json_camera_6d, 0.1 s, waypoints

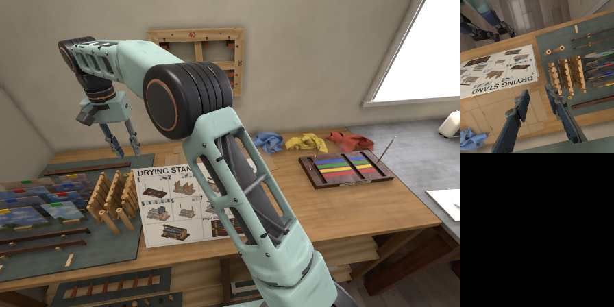R -323 -9 626, 1 75 66, -99 11 -11, 40. Base. Camera 745, 0 -75 -67
{"arm": {"position": [-0.323, -0.009, 0.626], "rotation": [0.155, 0.655, -0.740, -0.988, 0.110, -0.110], "gripper": 0.040}, "base": [0.000, 0.000, 0.000]}

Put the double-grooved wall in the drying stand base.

{"arm": {"position": [-0.389, 0.013, 0.656], "rotation": [0.149, 0.659, -0.737, -0.989, 0.099, -0.111], "gripper": 0.040}, "base": [0.000, -0.001, -0.001]}
